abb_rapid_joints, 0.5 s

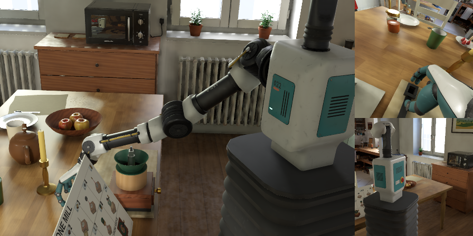R joints 34 27 34 46 -44 -6, 530 -466 32, 1 35 -94, 92 -38 -13, 48, tips 15 15 124, 24 78 125, 7 78 125, -10 41 66, -22 39 59. Torso joints 458. Base. Camera 691 736 902, -38 -83 -41, -92 40 4
MoveAbsJ [34.1,27.2,34.4,46.0,-44.3,-5.5], vmax, fine, tool0;
g_MoveTo 48.4;
Set_thumb [14.6,14.9,123.9];
Set_index [23.6,78.2,125.2];
Set_middle [6.6,78.4,125.3];
Set_ring [-10.0,40.6,65.8];
Set_little [-21.7,39.5,59.4];
Set_torso [458.2];
Set_base [0.0,0.0,0.0];

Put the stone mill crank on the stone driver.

MoveAbsJ [33.4,27.3,35.6,45.8,-44.6,-4.8], vmax, fine, tool0;
g_MoveTo 32.4;
Set_thumb [14.7,22.2,124.0];
Set_index [23.6,69.6,125.2];
Set_middle [6.6,68.6,125.3];
Set_little [-20.7,39.6,59.0];
Set_base [0.3,0.2,0.0];
